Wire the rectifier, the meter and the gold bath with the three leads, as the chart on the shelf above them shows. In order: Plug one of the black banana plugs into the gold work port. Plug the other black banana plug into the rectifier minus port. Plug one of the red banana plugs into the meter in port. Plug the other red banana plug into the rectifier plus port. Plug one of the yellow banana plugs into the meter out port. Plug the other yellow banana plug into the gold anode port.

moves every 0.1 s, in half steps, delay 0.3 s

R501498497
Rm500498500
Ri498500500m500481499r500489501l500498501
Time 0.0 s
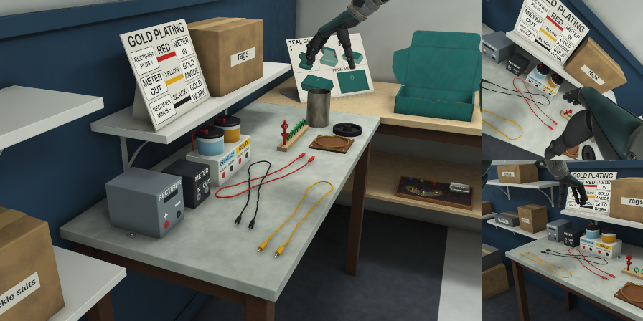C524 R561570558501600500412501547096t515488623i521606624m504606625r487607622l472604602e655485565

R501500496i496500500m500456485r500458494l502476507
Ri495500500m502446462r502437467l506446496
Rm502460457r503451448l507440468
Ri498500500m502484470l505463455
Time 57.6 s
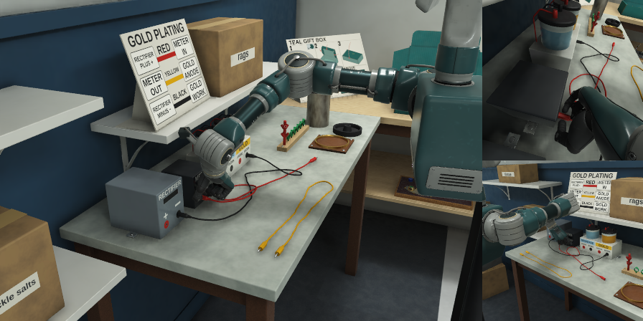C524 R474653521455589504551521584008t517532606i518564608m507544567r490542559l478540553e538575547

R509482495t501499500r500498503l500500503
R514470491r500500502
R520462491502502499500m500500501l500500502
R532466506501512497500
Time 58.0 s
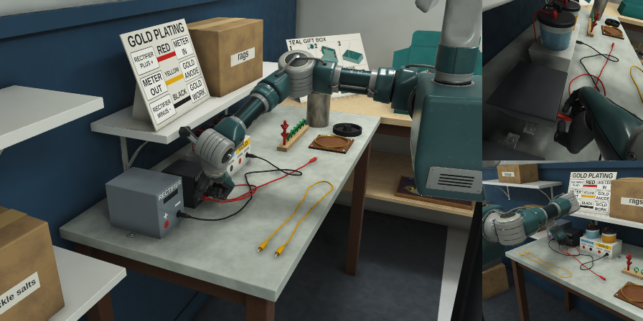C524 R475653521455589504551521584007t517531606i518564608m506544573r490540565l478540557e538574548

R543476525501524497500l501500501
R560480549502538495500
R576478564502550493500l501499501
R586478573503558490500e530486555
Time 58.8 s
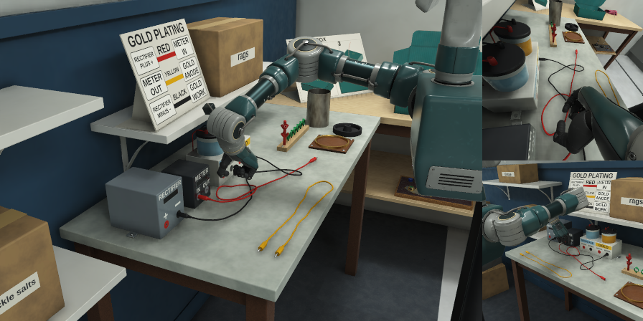C524 R495642535466591522581516557008t518531606i518564608m506543574r490540566l479539560e544567559

R584502574503562490500e551510565
R582504575503564490500
R581504573503562490500
R582506575504562492500
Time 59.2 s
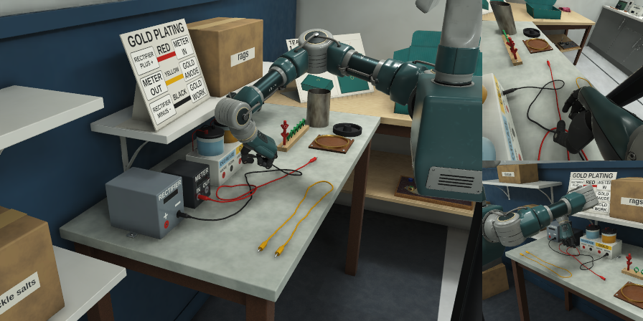C524 R516641553487592536599510512008t518531606i518564608m506543574r490540566l479539560e556565575

R585508576504562492500
R586514580504558492500
R586520580503554490500
R579524572502546493500
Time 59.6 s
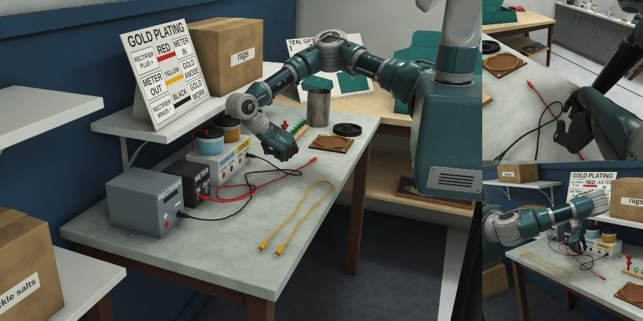C524 R534642569509592539595504468008t518531606i518564608m506543574r490540566l479539560e571567588

R569524562502538495500
R550520546503528497500
R534514530501520497500
R520508514
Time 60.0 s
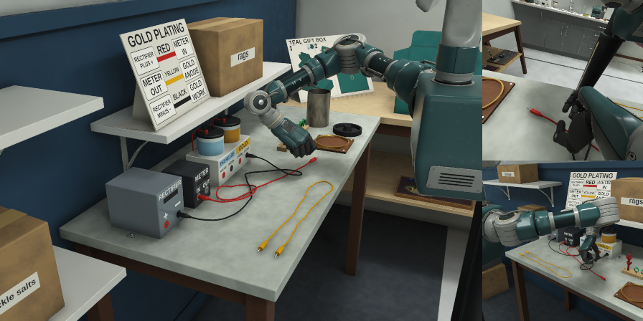C524 R549646583525590535580501440008t518531606i518564608m506543574r490540566l479539560e584571596

R510502505
hold
R502498499
hold
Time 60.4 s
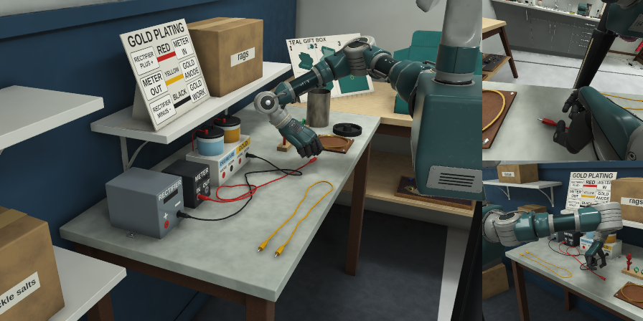C524 R556649589530590532573500431008t518531606i518564608m506543574r490540566l479539560e592573599

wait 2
R507512508
R515526518
R518538521
R514540516
R510536509
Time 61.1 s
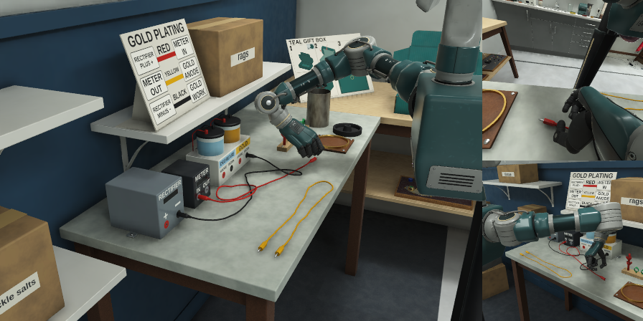C524 R557651590530590532573500431008t518531606i518564608m506543574r490540566l479539560e593574600

R504526505
R503514501
hold
hold
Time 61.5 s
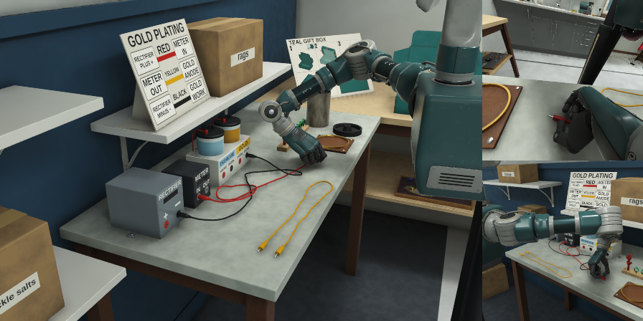C524 R559658594530590532573500431008t518531606i518564608m506543574r490540566l479539560e593577600

R501500497t500504500i500496500
hold
Rt500504500i500496500
Ri501496500
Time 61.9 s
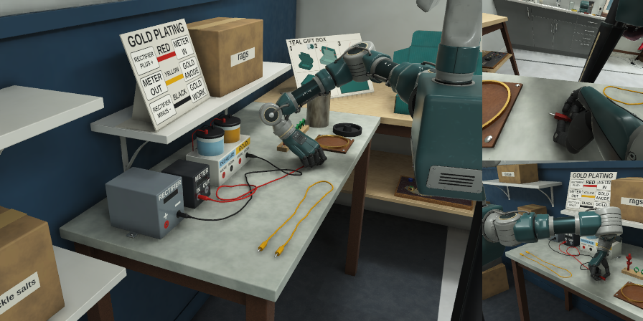C524 R559659594530590532573500431007t518531606i518563607m506543574r490540566l479539560e593577600

Ri501496501
Rt500497500i500501500
Rt500501499i500498499m500500499r500500499l500500499
Rt501506497i501495497m500500497r500500497l500500497
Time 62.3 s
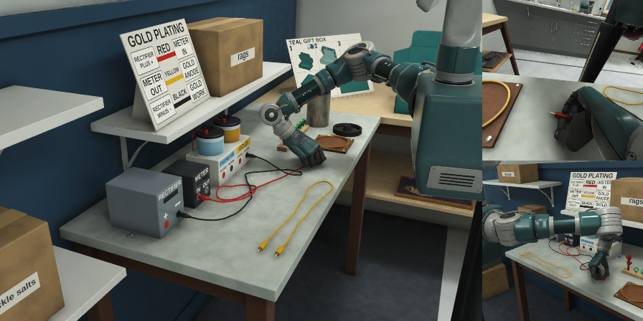C524 R559659594530590532573500431001t518535606i519558608m506543574r490540566l479539560e593577600

Rt501509496i501492496
Rm500500497r500500497l501500497
Rt500505498i500495498m500500497r500500497l501501497
Rt500502499i501497499m500500497r500500497
